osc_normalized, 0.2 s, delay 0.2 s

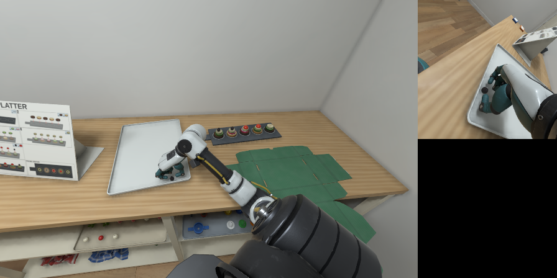R 437 -253 18, -1 0 -100, 54 84 0, 17, tips 17 24 107, 18 69 108, 7 43 74, -10 40 66, -21 39 59. Base. Head -46 40. Camera 70 -66 586, 50 -55 -67, -72 -69 3

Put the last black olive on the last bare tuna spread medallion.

[-0.001, -0.002, -0.020, 0.000, 0.000, 0.000, 0.78, 0.002, 0.015, 0.000, 0.005, -0.017, 0.000, 0.000, 0.000, 0.000, 0.000, 0.000, 0.000, 0.000, 0.000, 0.000, 0.000, 0.000, 0.000, 0.000, 0.000]
